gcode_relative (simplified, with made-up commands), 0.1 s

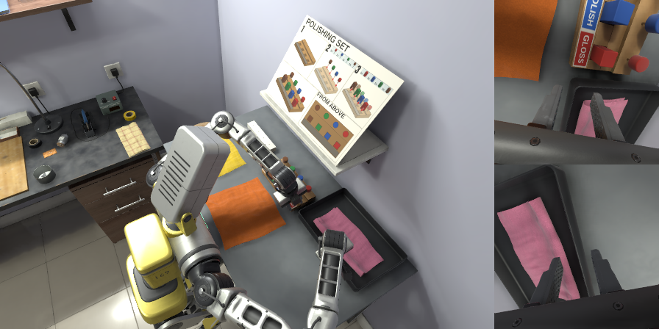R 461 -282 875, 29 4 -96, -96 0 -29, 39. L 460 -43 874, 30 -5 -95, 96 -1 30, 39. Base. Camera 11 -500 1881, 30 55 -78, 88 -48 -1

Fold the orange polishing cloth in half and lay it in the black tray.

T1 G91 G1 X-15.2 Y14.5 Z0.2 A0.1 B1.7 C0.0 S39.1
T2 G91 G1 X-13.9 Y14.0 Z-0.2 A-0.2 B1.9 C-0.2 S39.2
